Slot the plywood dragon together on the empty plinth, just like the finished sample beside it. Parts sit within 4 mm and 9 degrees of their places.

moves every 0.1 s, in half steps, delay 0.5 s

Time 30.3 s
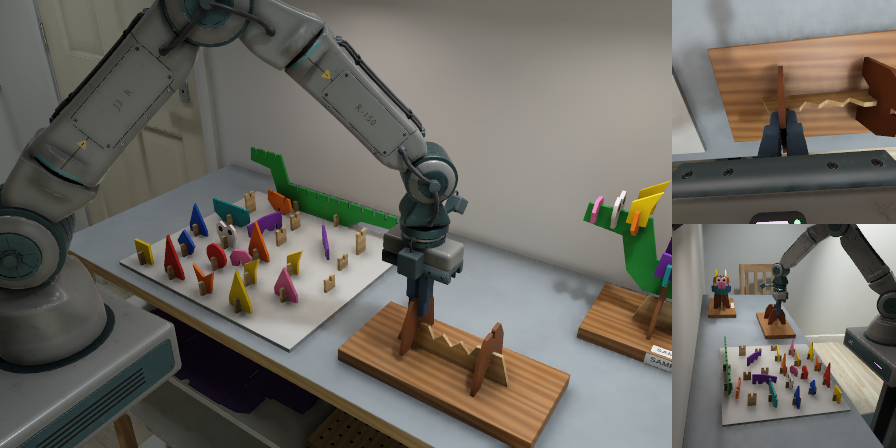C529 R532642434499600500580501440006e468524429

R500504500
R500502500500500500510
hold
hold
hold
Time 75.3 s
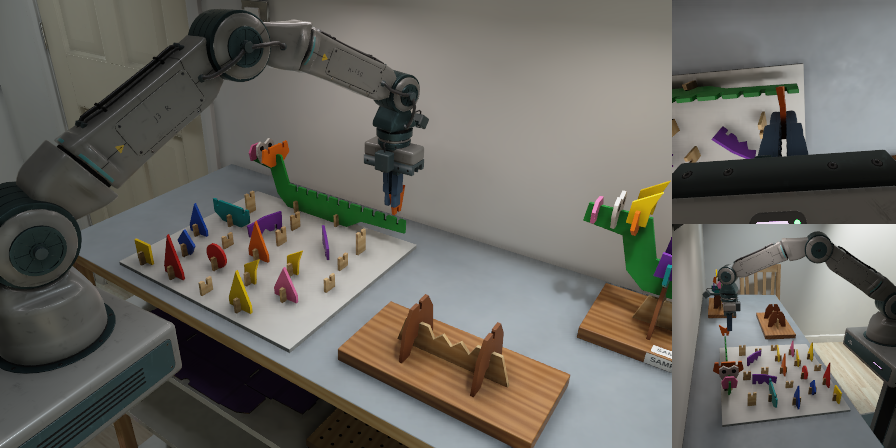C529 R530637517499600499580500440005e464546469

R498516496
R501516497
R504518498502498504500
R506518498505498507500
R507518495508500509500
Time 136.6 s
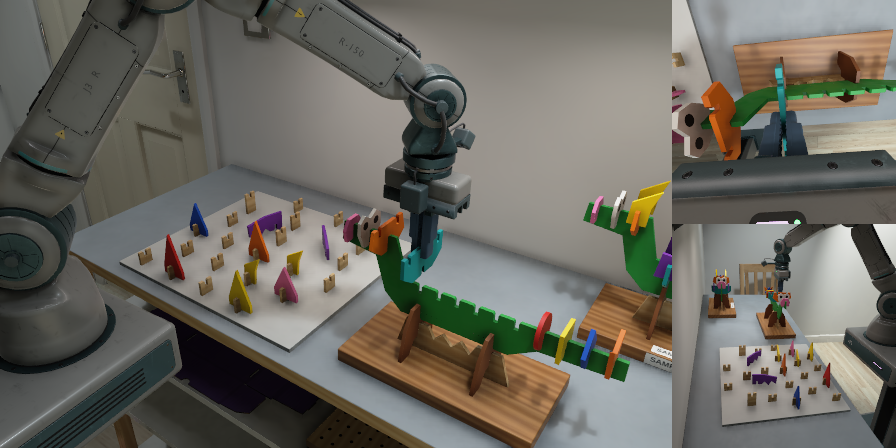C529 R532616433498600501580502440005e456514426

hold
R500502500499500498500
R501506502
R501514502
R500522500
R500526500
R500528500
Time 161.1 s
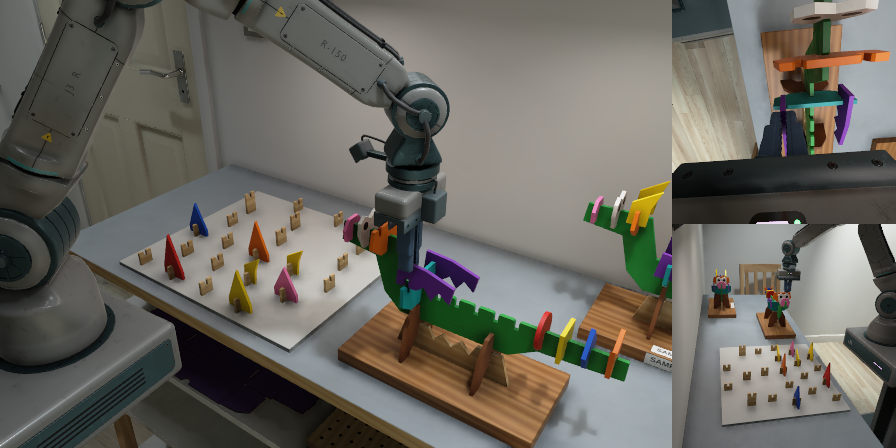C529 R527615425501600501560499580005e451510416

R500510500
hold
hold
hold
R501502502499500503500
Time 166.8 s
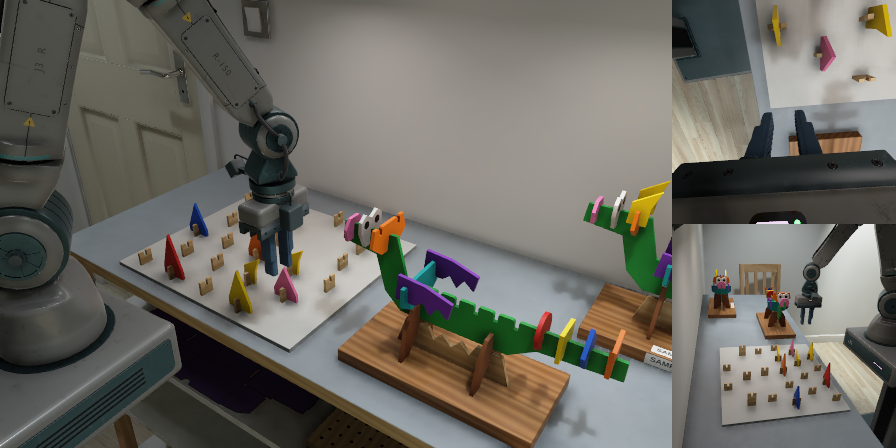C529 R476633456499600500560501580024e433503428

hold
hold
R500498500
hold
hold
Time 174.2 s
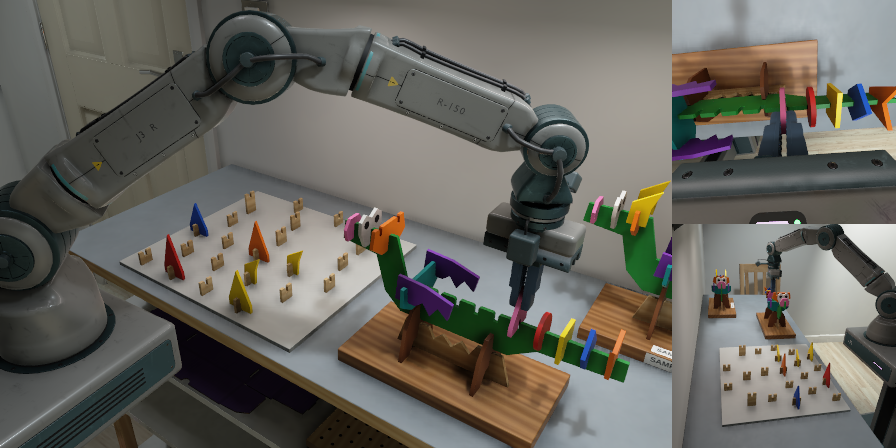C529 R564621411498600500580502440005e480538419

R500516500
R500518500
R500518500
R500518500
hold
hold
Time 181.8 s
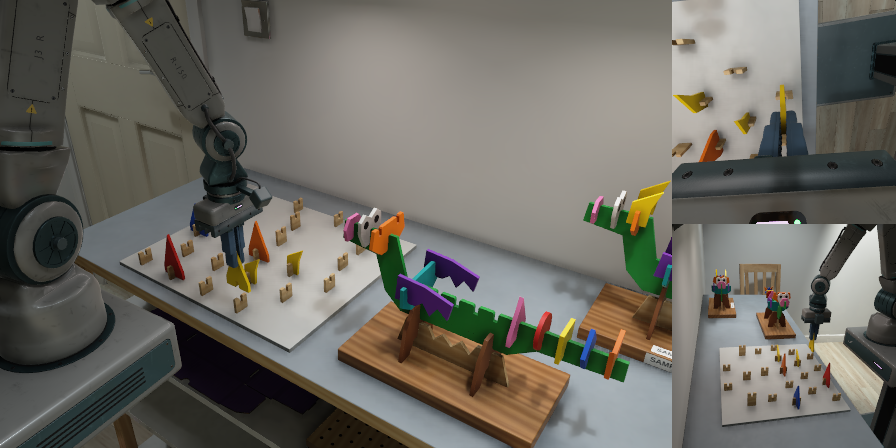C529 R457634465500600500440500420005e417501440

R573466426500460500500
R577466430497460499500
R579466431497458499500
R582468437499458498500
R585468440500458500500
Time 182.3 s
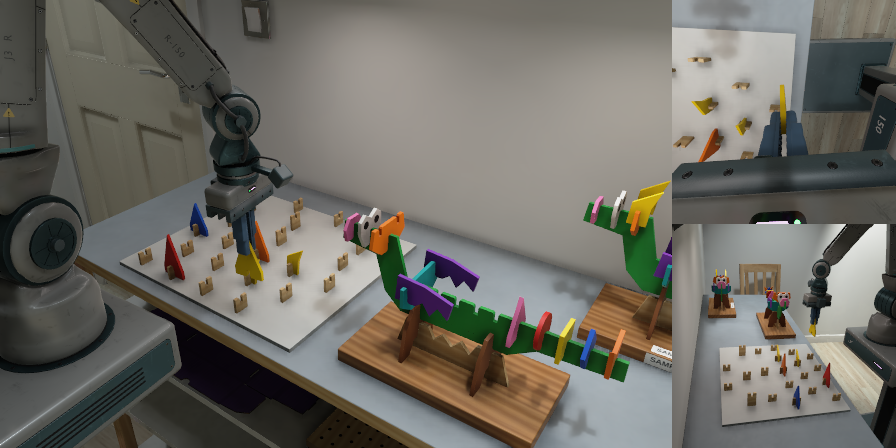C529 R468623451500600501458501409005e415498427

R585468444500460500500
R587468448500460500500
R586470452499458498500
R586470457499458498500
R584472462499458498500
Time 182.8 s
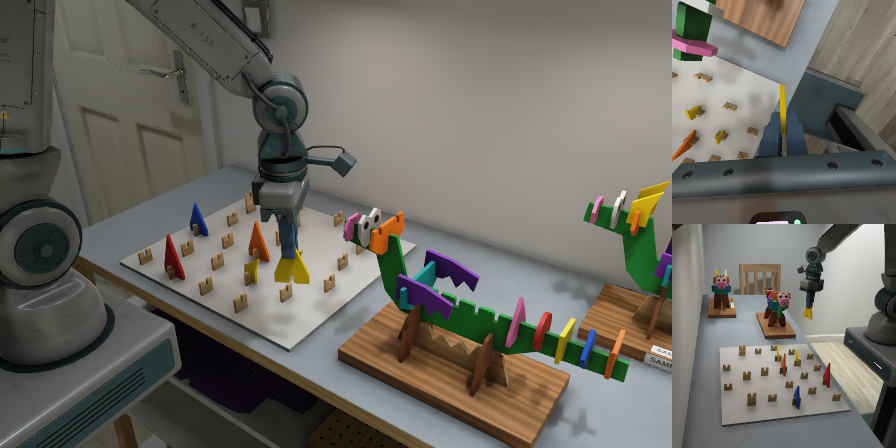C529 R488614435500600501493501400005e422499426

R585474466499460498500
R586478472500460500500
R586480478500460500500
R586486483499458498500
R586492487499458498500
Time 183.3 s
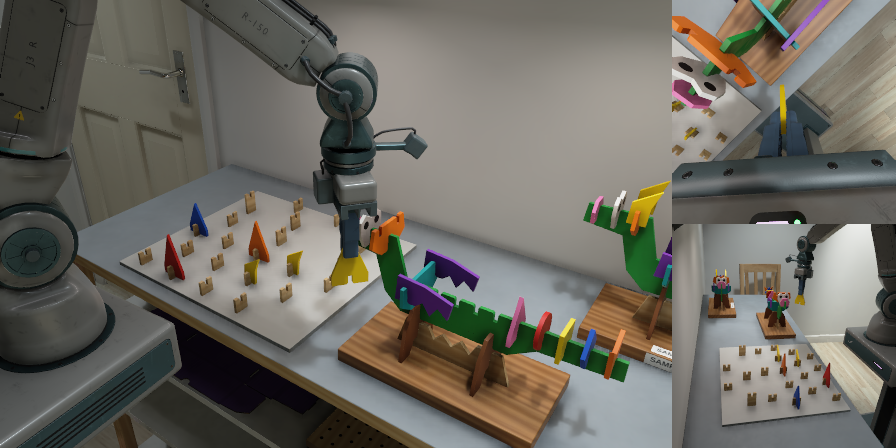C529 R510607423500600501529501404005e435503428

R585500496500460500500
R584510503500460500500
R576530511499464498500
R567546515501472497500
R545552513501484497500
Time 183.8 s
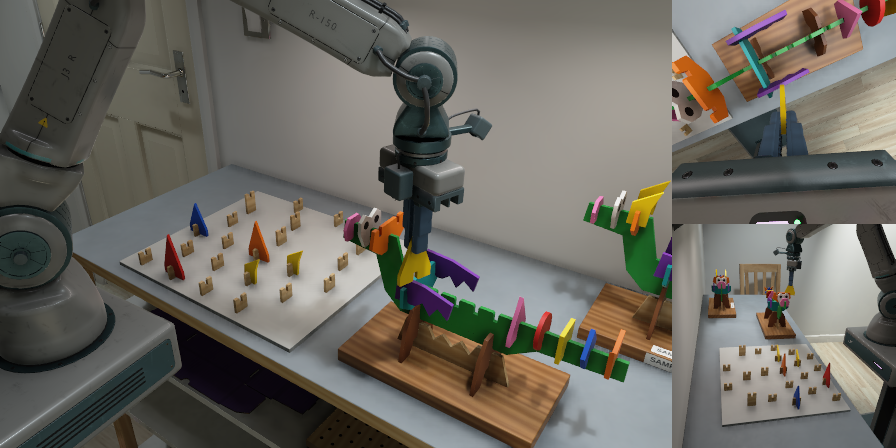C529 R532602417500600501561501421005e451511428

R523548508
R505528502
hold
hold
hold
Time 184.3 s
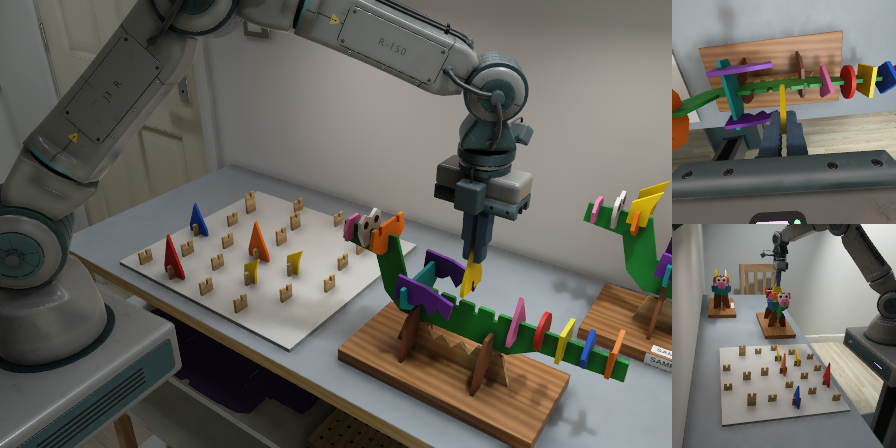C529 R550610420499600501580501440005e467524428

hold
R501506502499500503500
R503510501
R503518501
R500522500500502500500e507510510
R498526501
R501528502
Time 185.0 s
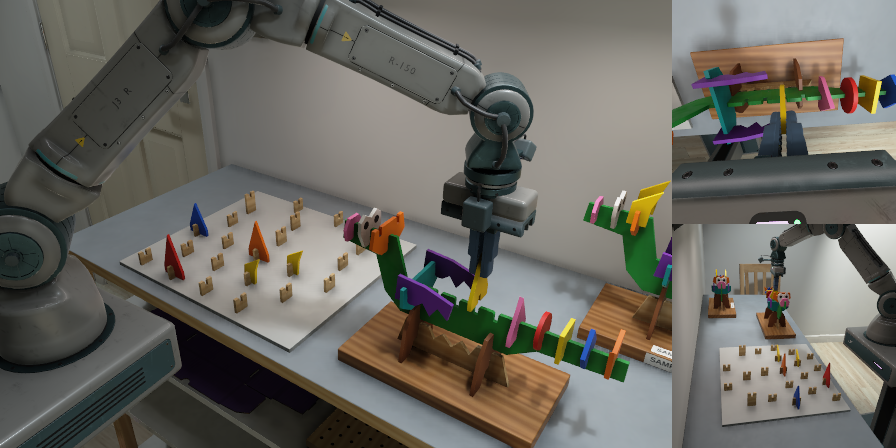C529 R551614420500600501580500440005e469525428

R500526500
R499524498
R499516498
R500510500
R500506500
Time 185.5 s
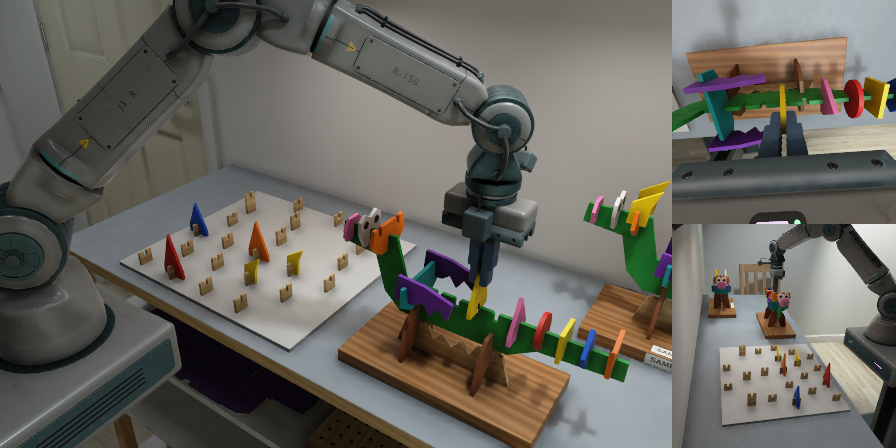C529 R551619420499600500580501440005e471528430

hold
hold
R500504500
R500502500500500500510
hold
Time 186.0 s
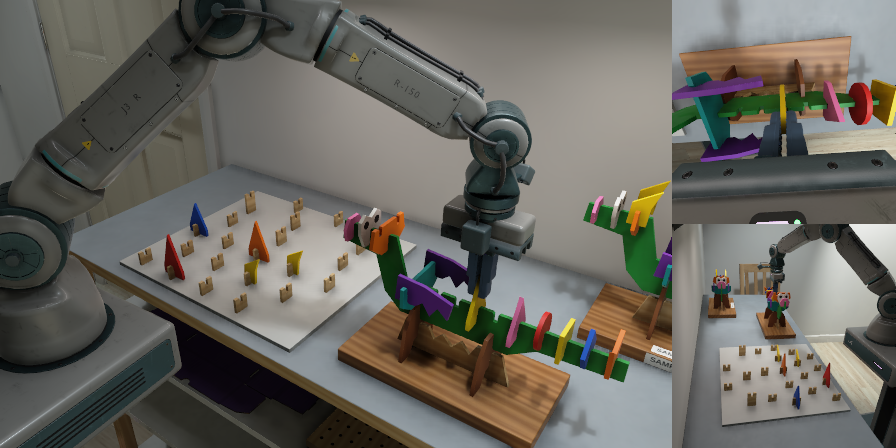C529 R551623420499600500580501440005e472529430

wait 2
R500496500
R500482500
R500466500
R500444500
R496430502500500500509
R488422512500498500500
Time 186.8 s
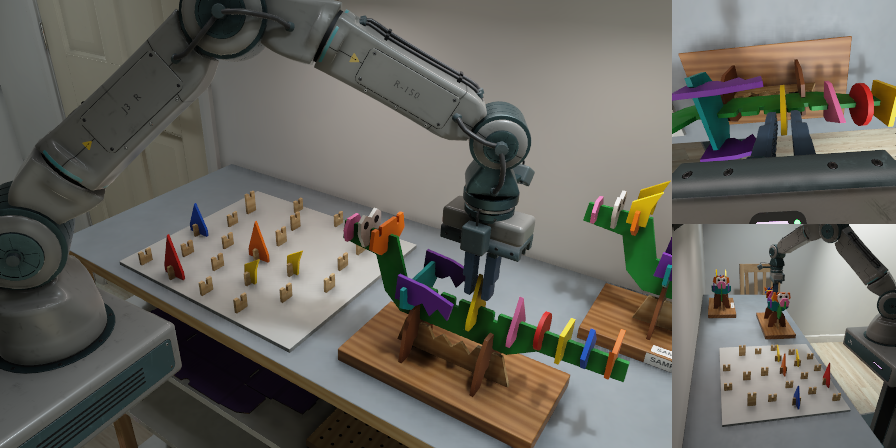C529 R551623420499600500580501440015e472529430

R475424524500492500500
R459440541500480500500
R445458554500468500500
R436476564500464500500
R431486567500462500500
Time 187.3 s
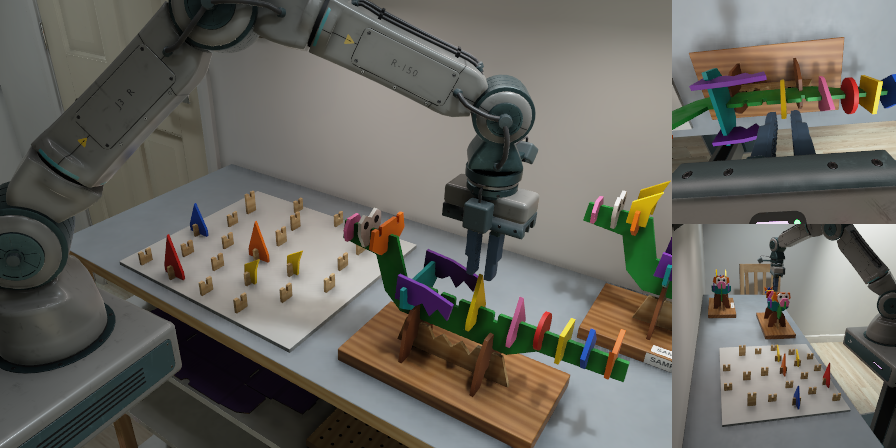C529 R551611420499600500580501440024e467524429

R426496571501462502500
R425502573501460502500
R424506576500460500500
R424510576500462500500
R422514577500462500500
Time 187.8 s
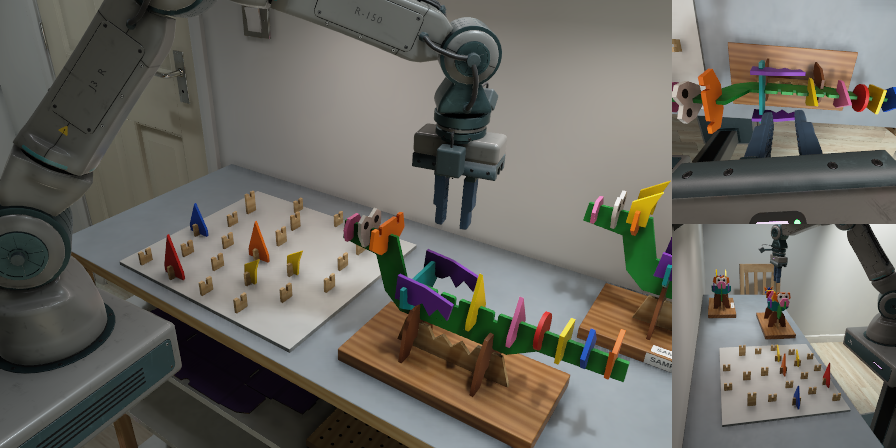C529 R539599433500600500591500459024e453513431

R422516577501462502500
R420518578501462502500
R420520578500462500500
R420522578500462500500
R422522577500462500500
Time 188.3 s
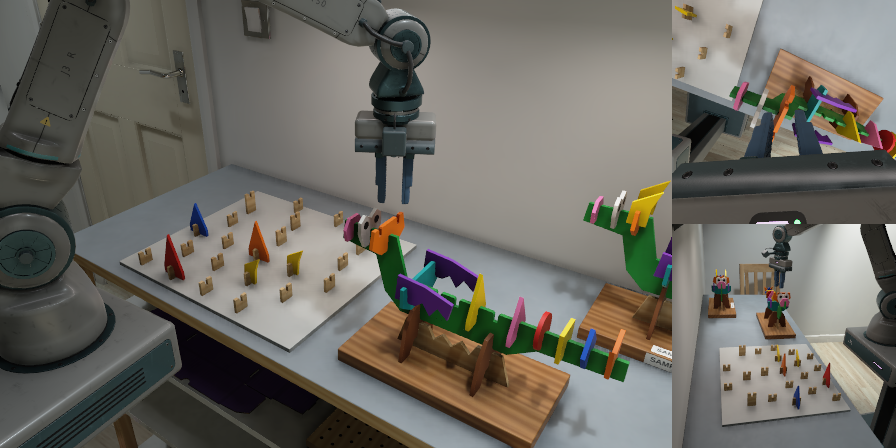C529 R519600451500600500600500493024e439506433

R422526577501462502500
R422528577500462500500
R424530576500462500500
R424530576502462499500
R427536573501462502500
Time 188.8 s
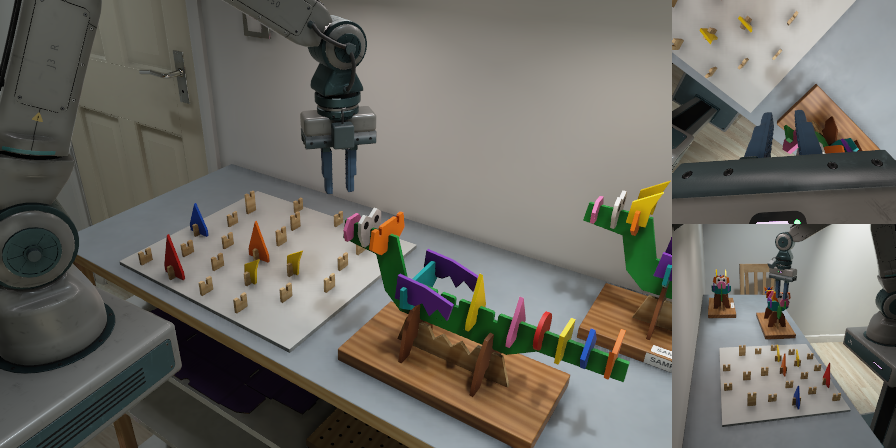C529 R498605471499600500596501526024e430503435

R428540570501462502500
R431548567501462502500
R435554562502462499500
R447568553500470500500e508524553
R457576542500482500500
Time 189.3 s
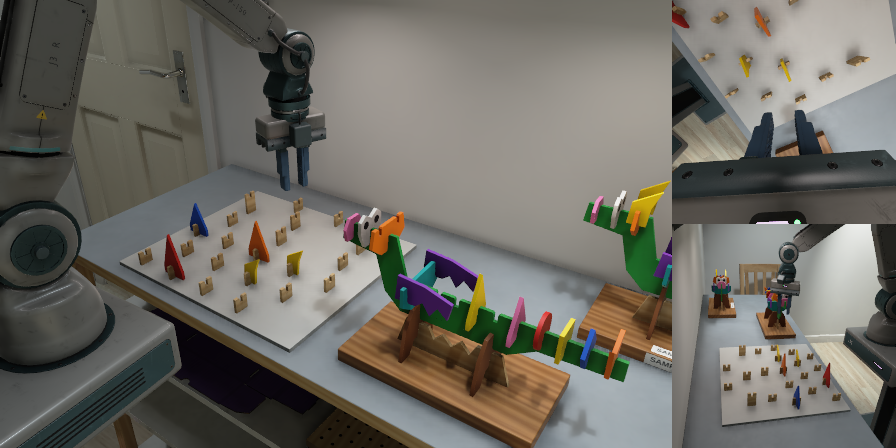C529 R479612490500600500582500557024e427503440

R474570526500492500500
R489552511
R498528501
hold
hold
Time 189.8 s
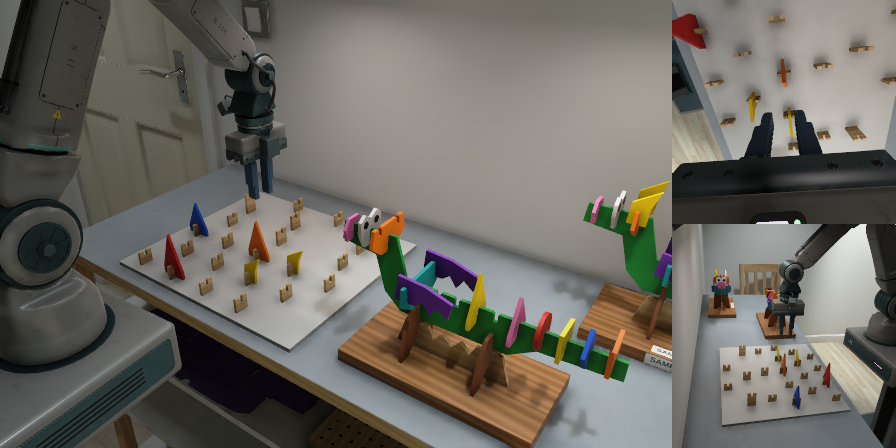C529 R463627506499600500561501579024e429509453

hold
hold
R500500500
R500508500
R502522499
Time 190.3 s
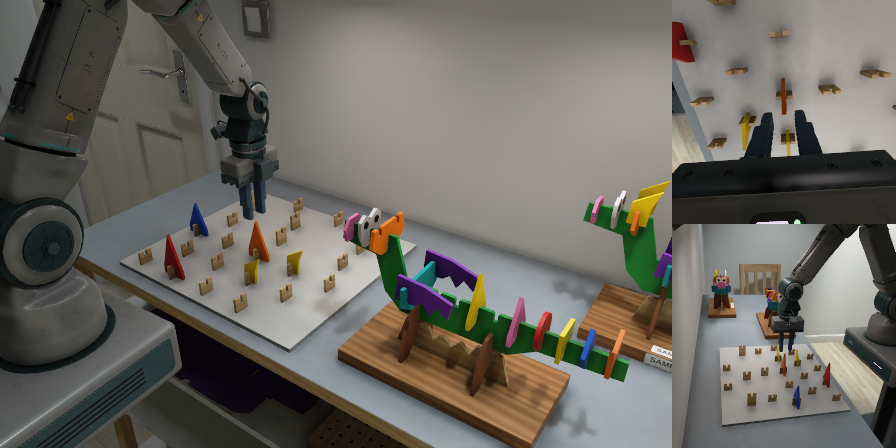C529 R460636508499600500560501580024e431512457

R502536499
R503544501
R500542500
R500534500
R500522500
hold
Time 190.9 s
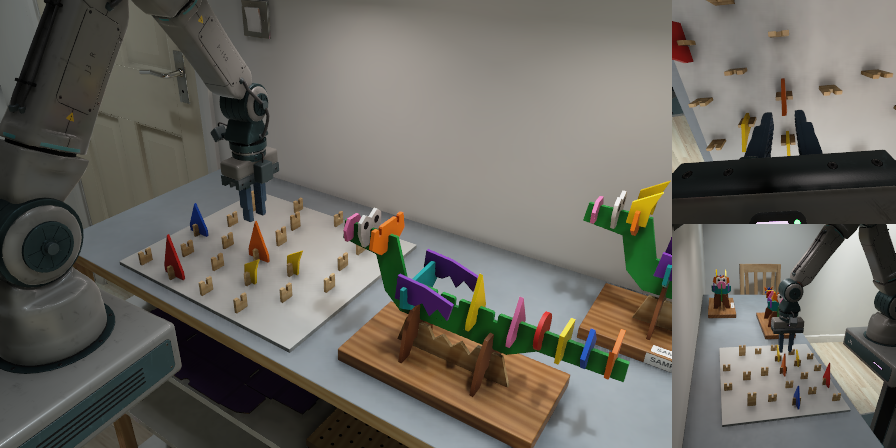C529 R460639508499600500560501580024e433513459

hold
hold
R499500498500500500476
hold
hold
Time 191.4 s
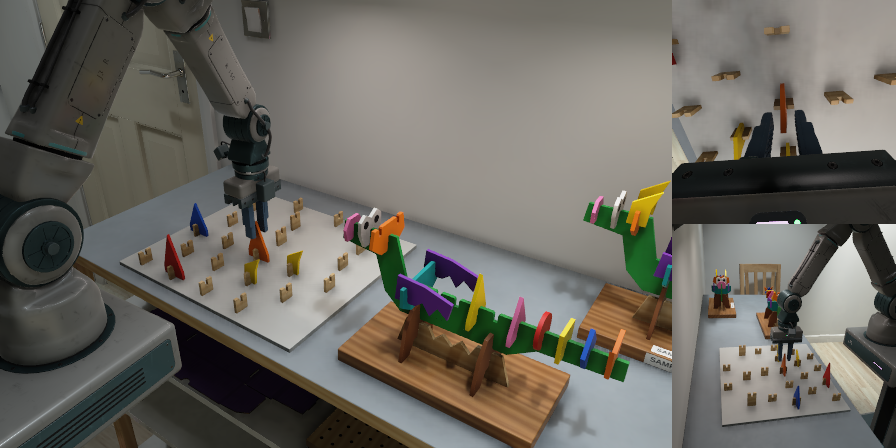C529 R460647508499600500560501580024e435517463

hold
hold
hold
R500482500
R500466500
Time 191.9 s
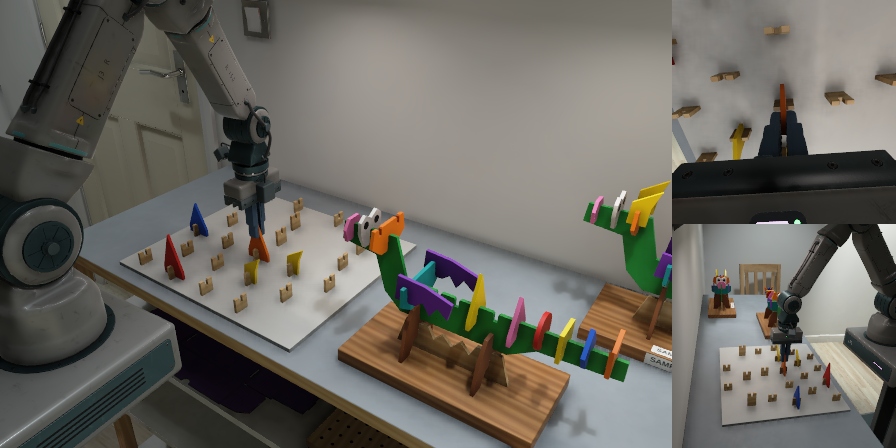C529 R460647508499600500560501580005e435517463

R500452500
R500448500
R500446500
R502444499
R517444495500502500500
R536444487500508500500
R558446473500522500500
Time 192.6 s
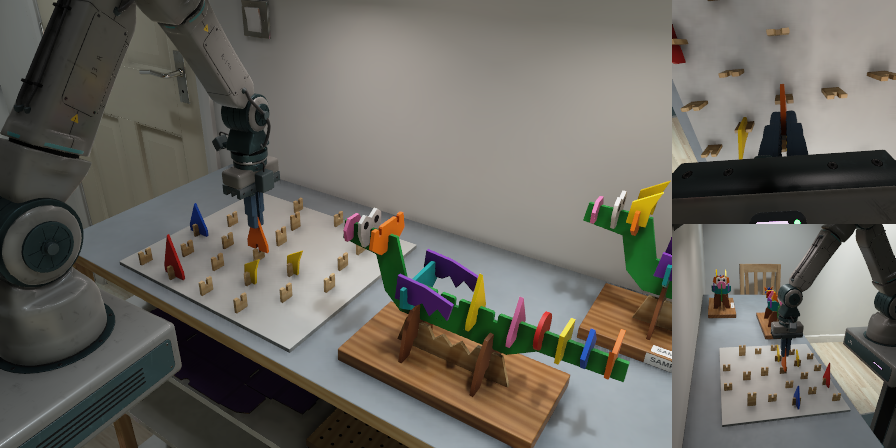C529 R460639508499600500560500580005e432513458

R576446463500534500500
R584448453498540501500
R587448450498540501500
R587448443500540500500
R586448442500540500500
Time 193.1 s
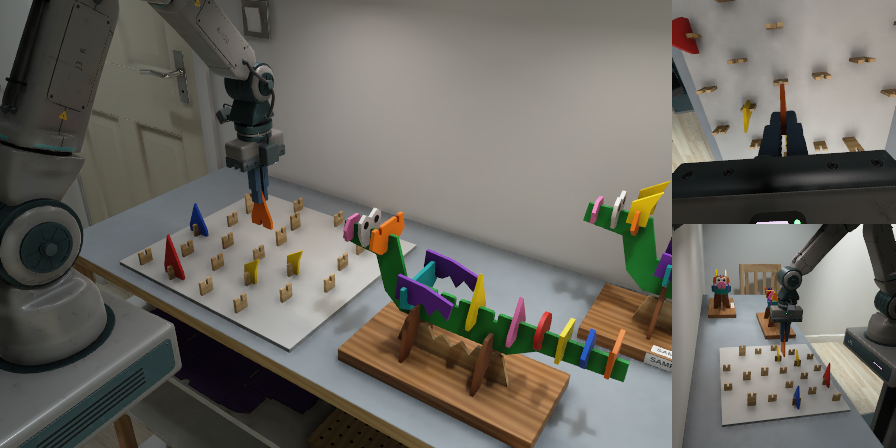C529 R467625505500600500565500576005e430508450

R584446436500540500500
R583448434500540500500
R581448431500538500500
R579448430500538500500
R578450428497538499500
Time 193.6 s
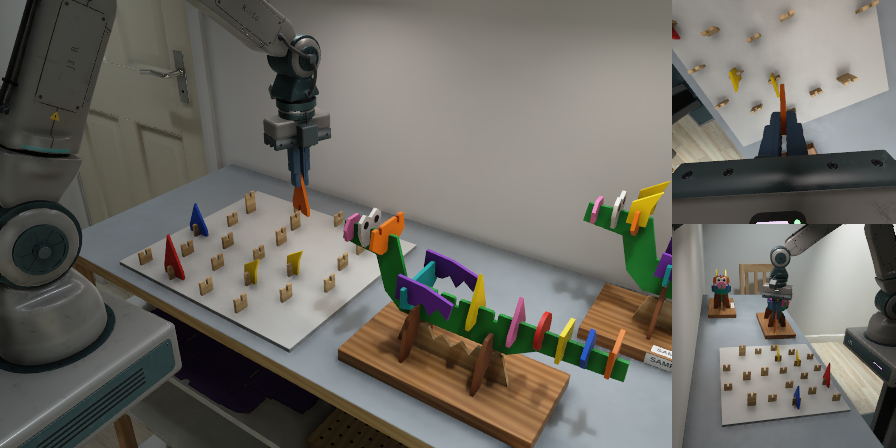C529 R489611492499600500587501549005e433506443

R577452426497540499500
R576454422500540500500
R572456419500540500500e527510493
R571460416500540500500
R567468417500540500500
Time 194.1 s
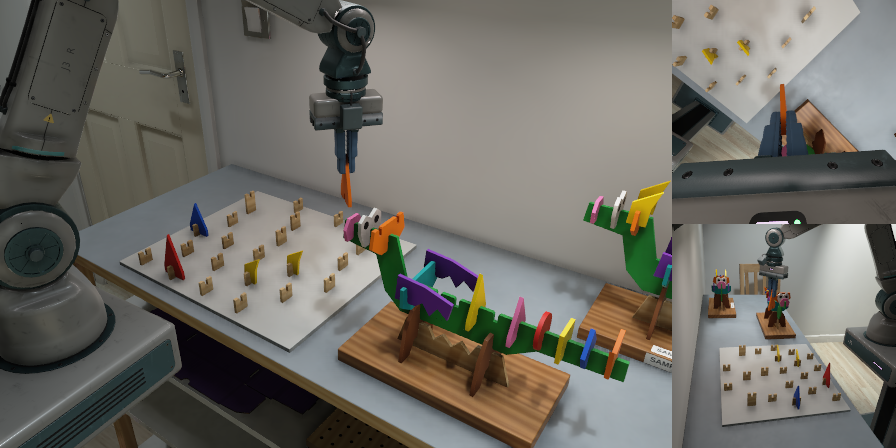C529 R510598475499600500599501516005e437506438

R565476413500540500500
R561486413499540498500
R555502414497540499500
R551518415500540500500
R544546420500538500500
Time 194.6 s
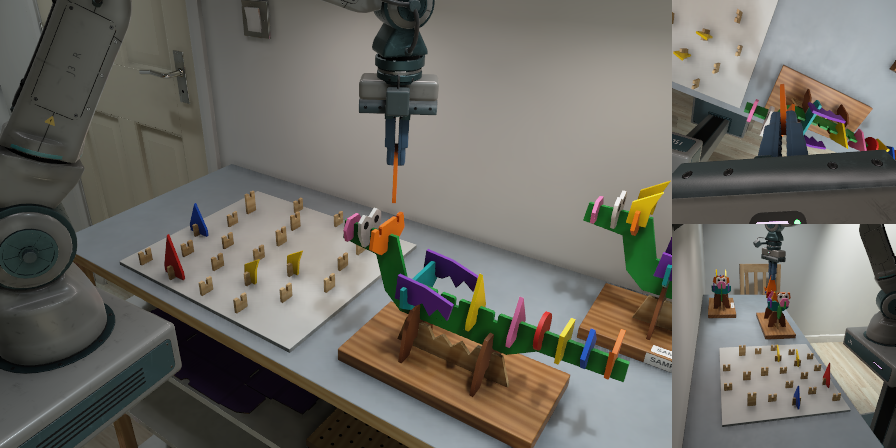C529 R528587455499600500598501481005e445509435

R536572430500534500500
R522594449497522499500
R514600466
R506586484500500500500
R501560493
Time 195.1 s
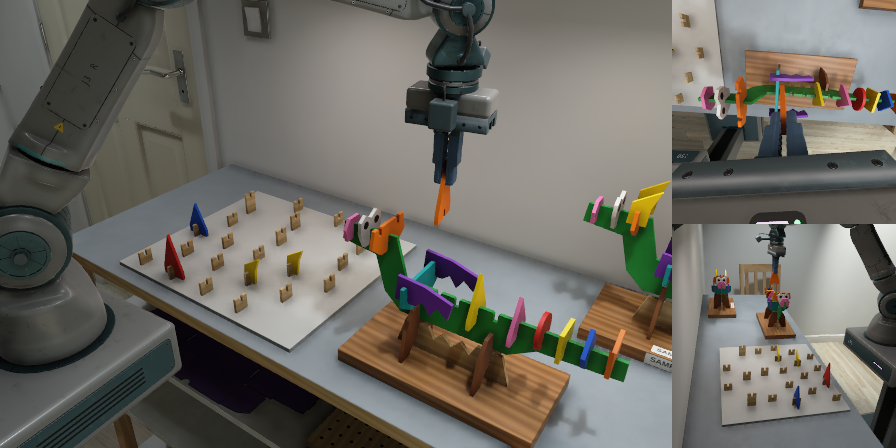C529 R542590433499600501585501448005e456515431

R500530500
R498510501
hold
hold
hold
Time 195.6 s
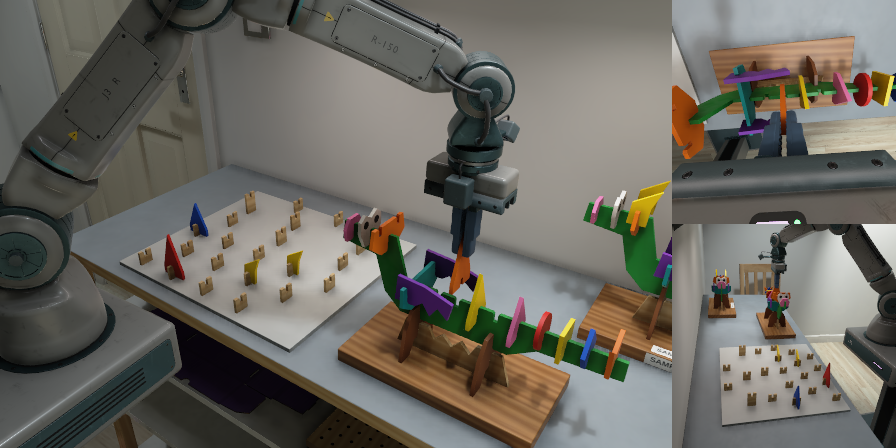C529 R546611425499600500580501440005e464521430

hold
R500504500
R500510500
R500518500
R500522500
R500526500
R500528500
R499530498502500499500
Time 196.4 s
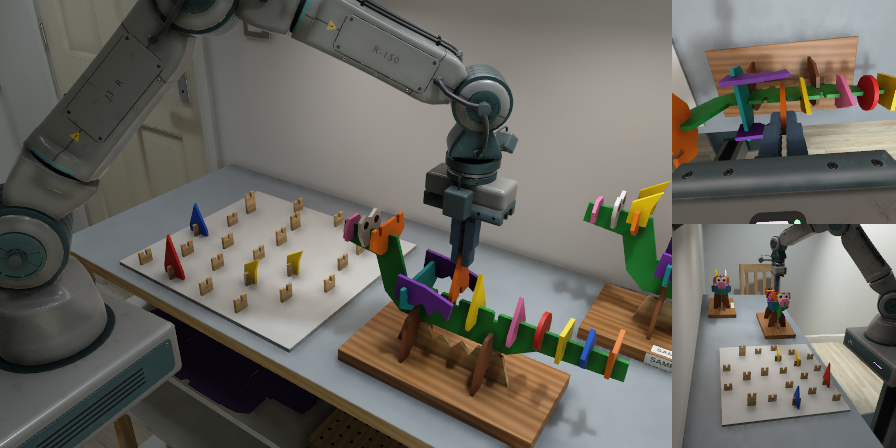C529 R546613425499600500580501440005e465522430

R499526498
R499520498
R500512500
R500508500
hold
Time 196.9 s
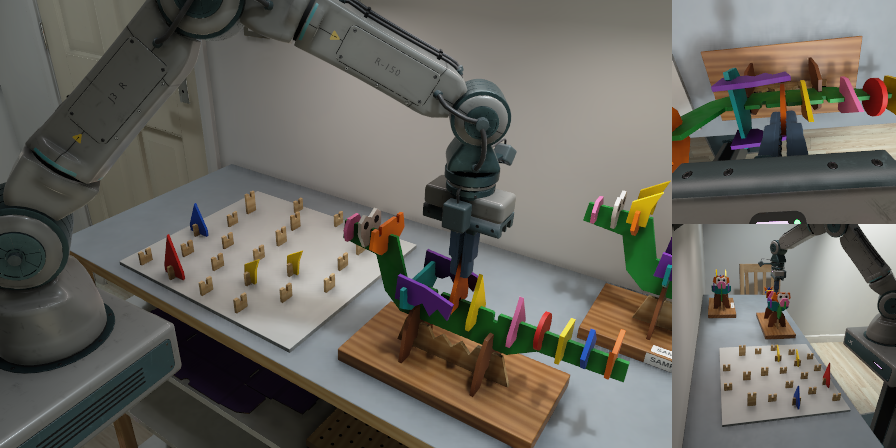C529 R546618425499600500580501440005e466523431

hold
R500502500
R500500500500500500510
hold
hold
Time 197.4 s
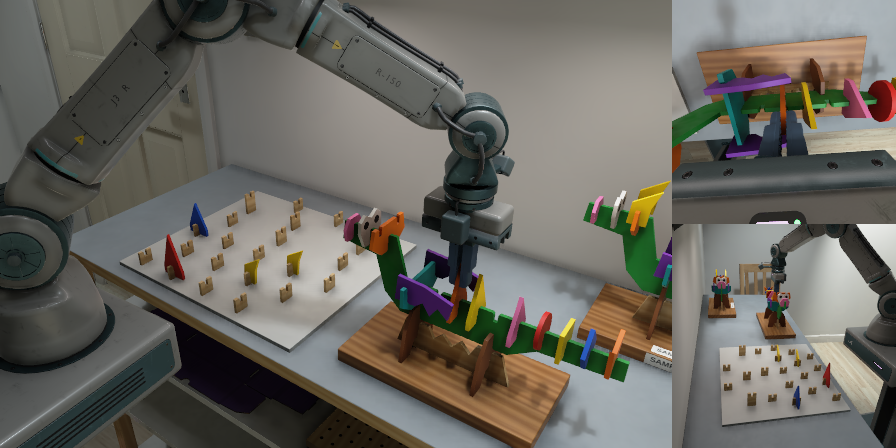C529 R545621425499600501580501440005e467524430

hold
R500496500
R500484500
R499466498
R497442499
R496424502499500498509
R482412510500498500500
R465414519500494500500
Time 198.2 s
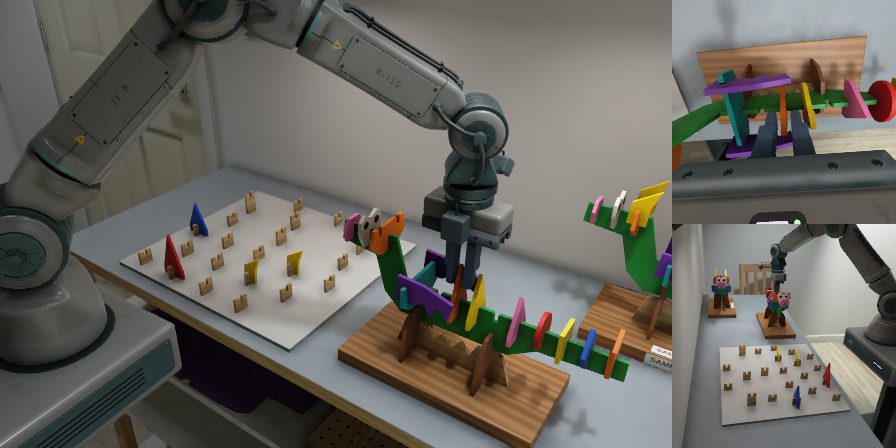C529 R546621425499600501580501440015e466524430

R442430531500480500500e435454506
R421454544500468500500
R407480553500462500500
R402496555500460500500
R400508556498460501500
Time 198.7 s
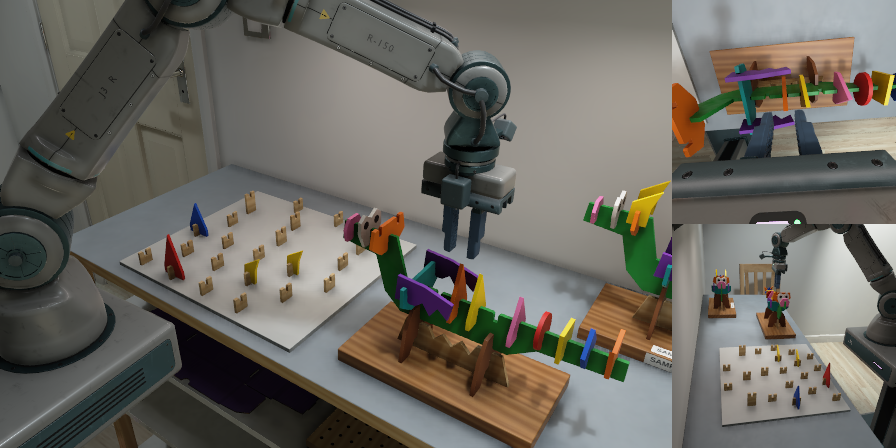C529 R543604426500600501581501441024e458516429

R400516556498462501500
R400524556500464500500
R402528555501464502500
R402530555501464502500
R404532554500466500500
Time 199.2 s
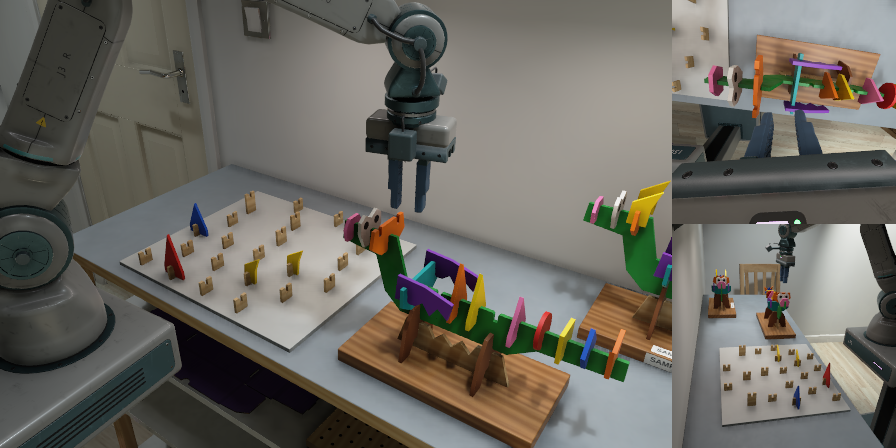C529 R522596437500600501594500466024e438505429

R402534555500466500500
R404534554500466500500
R405536553498466501500
R404538554501468502500
R404538554501466502500
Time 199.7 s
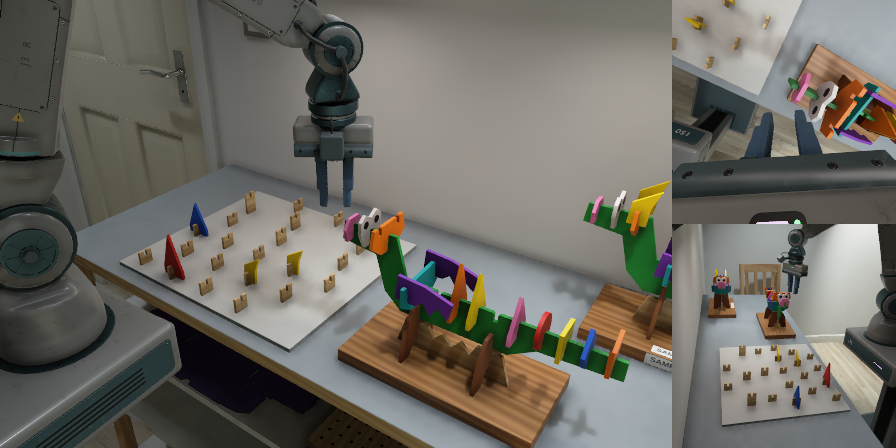C529 R496602451500600500600500498024e423499426

R404538554500466500500
R403538552500466500500
R403538552501466502500
R405538553501466502500
R404538554500464500500
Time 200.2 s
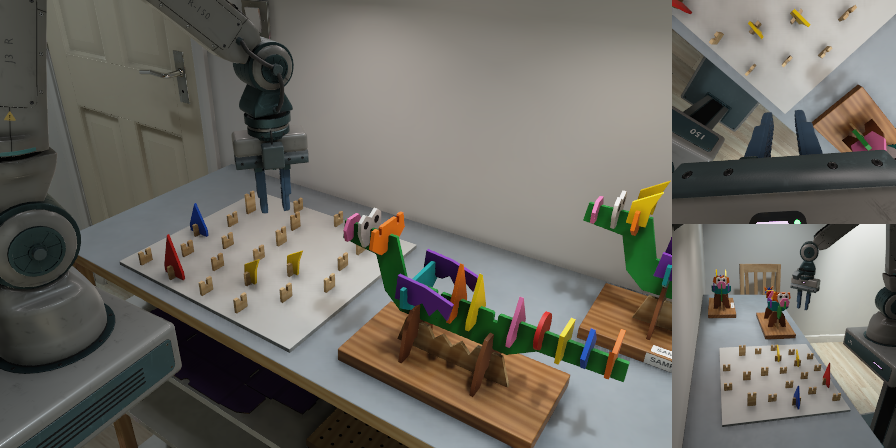C529 R471612465500600500596500528024e415498425

R404538554500462500500
R405540552500462500500
R411538551501462502500
R416538547501464502500
R437536536501476502500
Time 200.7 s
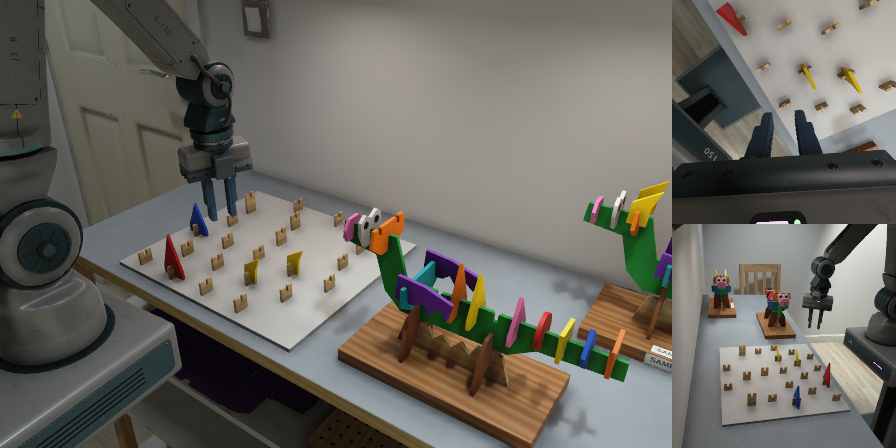C529 R447621478500600500583500555024e413498430

R460532524
R483520512
hold
hold
R500498500500500500500
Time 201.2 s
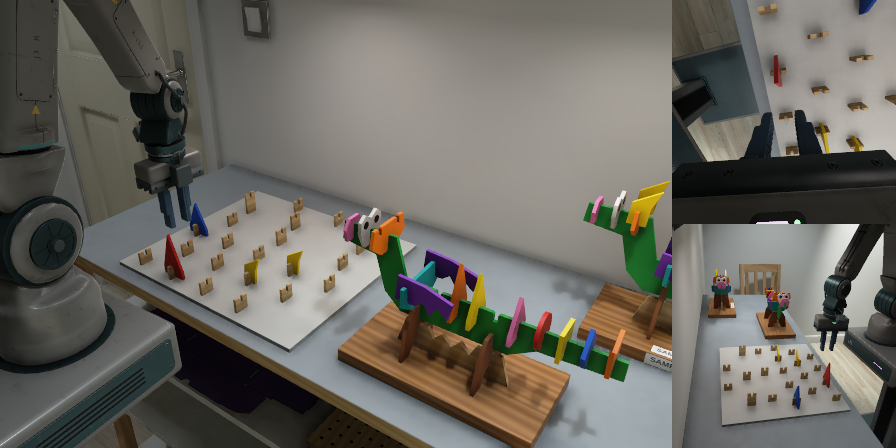C529 R424631491500600500561500579024e413501442

R500500500
R500502500
R502514499
R502528499
R500542500
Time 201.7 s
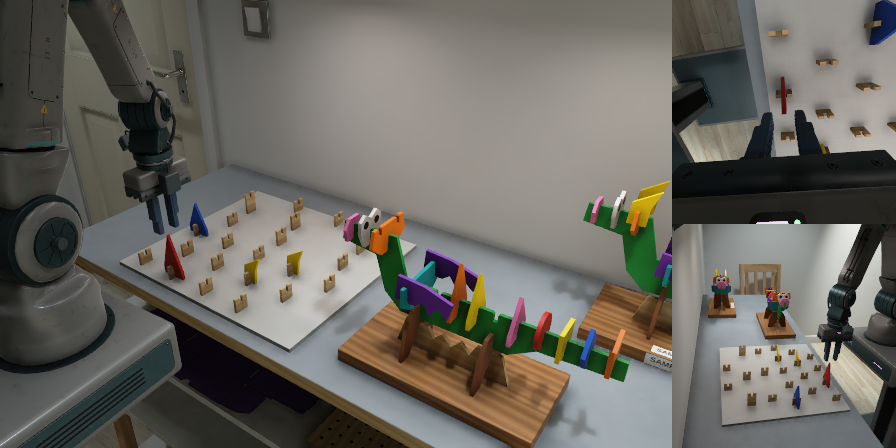C529 R420635493500600500560500580024e413502445

R500546500
R500540500
R500528500
R500514500
hold
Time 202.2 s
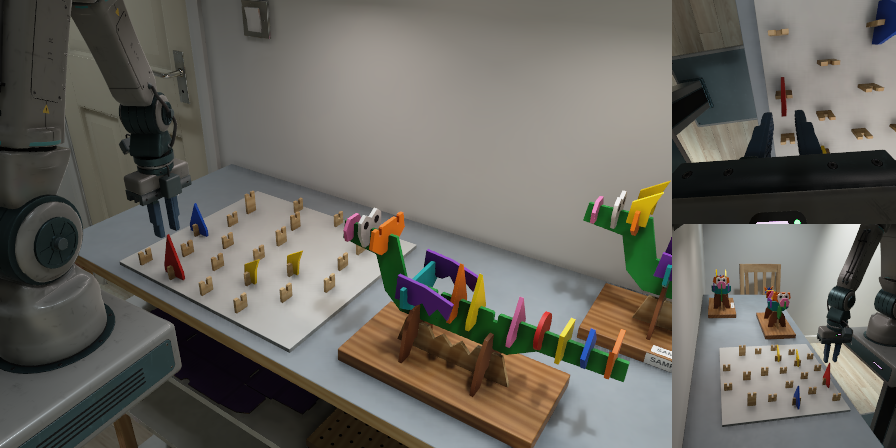C529 R421639493500600500560500580024e415504450

hold
R500500500500500500476
hold
hold
hold
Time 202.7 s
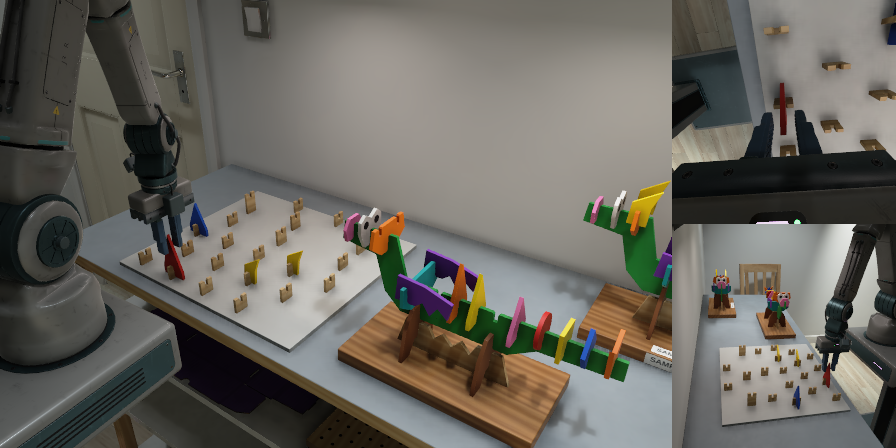C529 R420646493500600500560500580024e416507456

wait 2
R500484500
R500466500
R500452500
R500448500
R500448500
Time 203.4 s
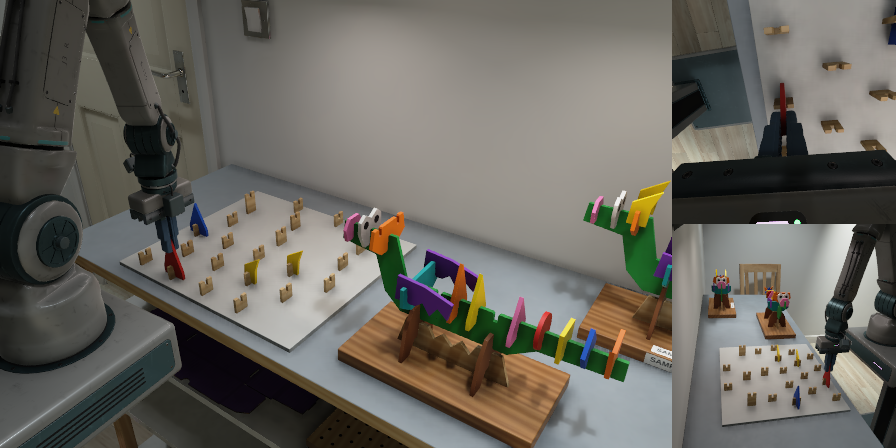C529 R420646493500600500560500580005e416507456

R504448498
R514450492500502500500
R530454483500506500500
R555456470498520501500
R576456459498532501500
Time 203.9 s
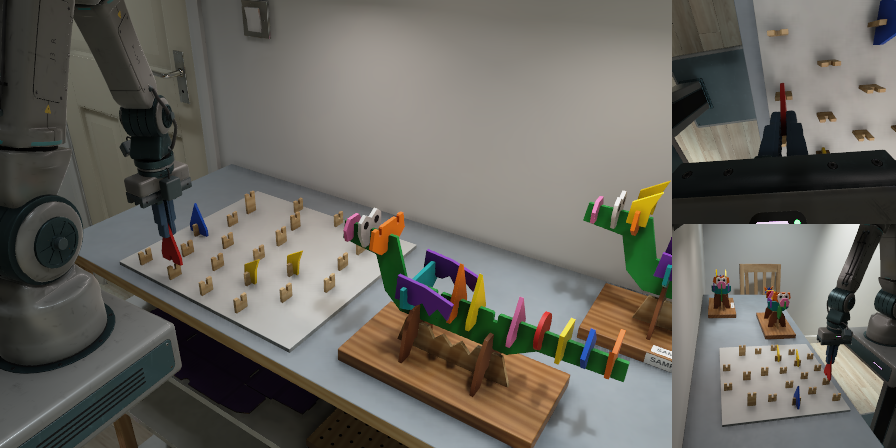C529 R420635493500600500560500580005e414502445

R586454452500538500500
R591452448500538500500
R593452447499538498500
R594452449497538499500
R594452449498536501500
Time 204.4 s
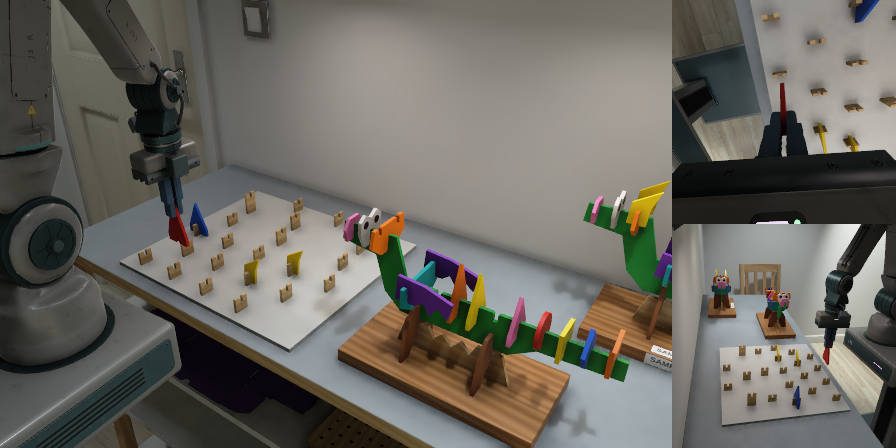C529 R431623488499600499569501572005e411498433

R594450449500534500500
R594452449499534498500
R592452450499534498500
R592452450498534501500
R594452449500534500500
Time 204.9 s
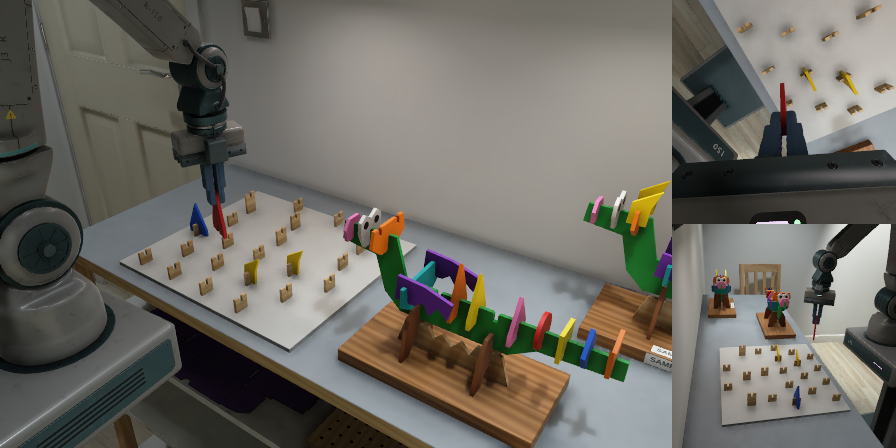C529 R454611475499600499589501545005e410497423

R595454448499534498500
R595456447499536498500
R595458448497536499500
R595462448498536501500
R595466448500536500500
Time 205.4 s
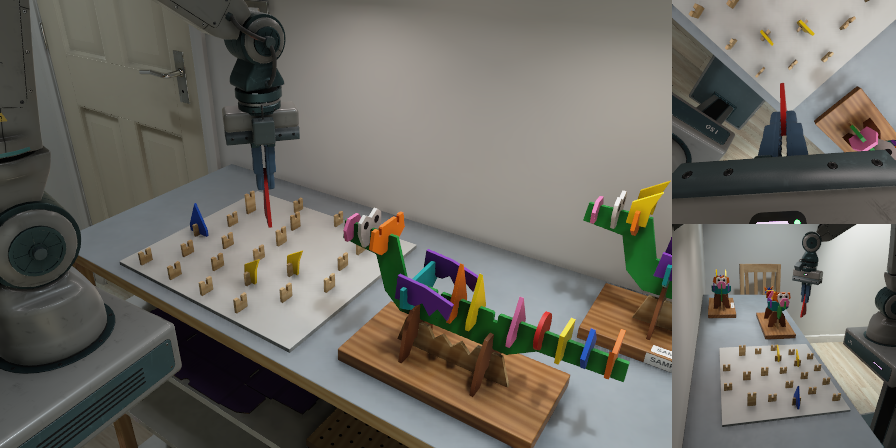C529 R478598462499600500599501517005e413497421

R597470448500536500500
R598476445499538498500
R599486447499538498500
R597502448499540498500
R594520449499540498500
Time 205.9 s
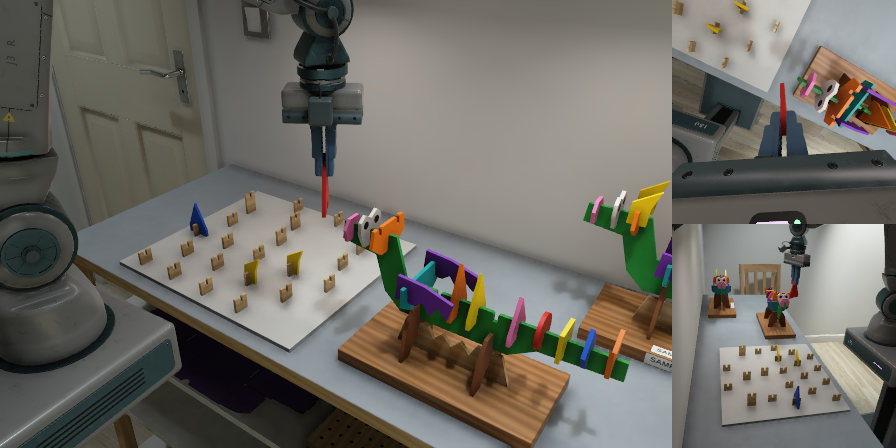C529 R502588449499600499599501485005e424499425

R585546455500536500500
R570570461500532500500
R551592472499520498500
R532598482e548534515
R515582494
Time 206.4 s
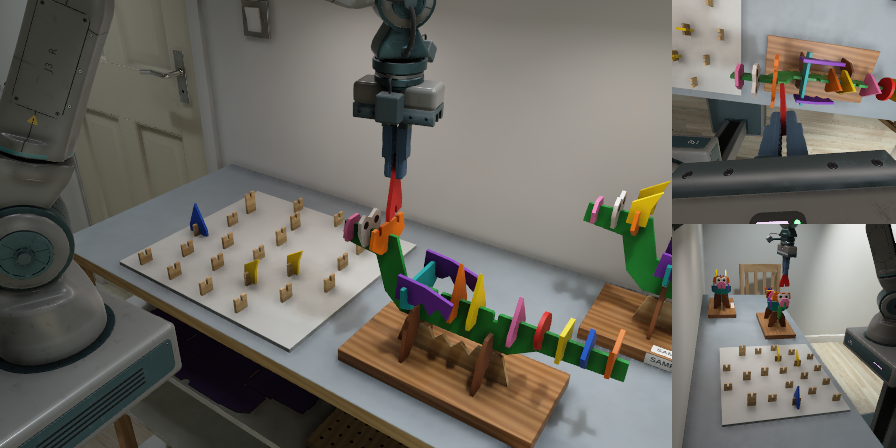C529 R527586436499600499588501452005e443507429

R506558498
R500530500
hold
hold
hold
